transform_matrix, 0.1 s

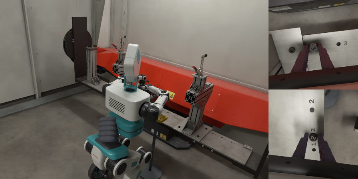R 472 134 29, 0 0 -100, -99 17 0, 30. L 631 348 29, 0 0 -100, 5 -100 0, 30. Base. Camera -952 -945 1043, 68 61 -41, 69 -72 7
right matrix: -0.170 -0.985 0.001 0.472 -0.985 0.170 0.002 0.134 -0.002 -0.001 -1.000 0.029; gripper: 0.030
left matrix: 0.999 0.049 0.003 0.631 0.049 -0.999 0.002 0.348 0.003 -0.002 -1.000 0.029; gripper: 0.030
base: 0.000 0.000 0.000

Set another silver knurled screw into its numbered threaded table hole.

right matrix: -0.171 -0.985 0.001 0.472 -0.985 0.171 0.002 0.134 -0.002 -0.001 -1.000 0.033
left matrix: 0.999 0.049 0.003 0.632 0.049 -0.999 0.002 0.348 0.003 -0.002 -1.000 0.033
